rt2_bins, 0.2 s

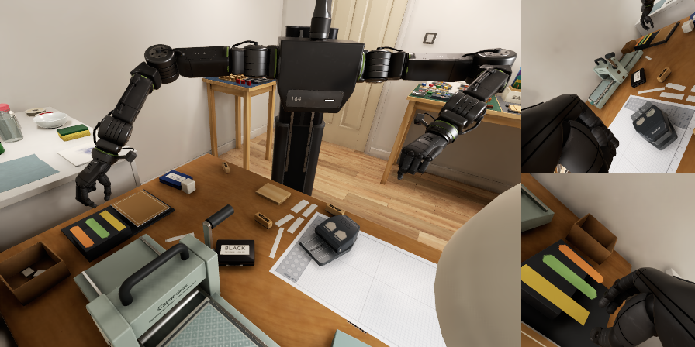R 445 -636 69, 0 0 -100, 77 -64 0, 24, tips 12 21 105, 20 57 106, 6 58 105, -8 34 55, -18 33 50. L 476 168 203, 10 -16 -98, -50 84 -19, 0, tips 18 -37 67, 14 -40 105, 5 -37 63, -9 -34 55, -19 -32 50. Base. Camera 999 -198 520, -85 2 -53, 0 100 4

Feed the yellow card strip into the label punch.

0 134 132 120 128 128 128 179 128 128 128 128 128 128 128 128 128 128 128 128 128 128 128 128 128 128 128 128 128 255 128 128 128 128 128 128 128 128 128 128 128 128 128 128 128 128 128 128
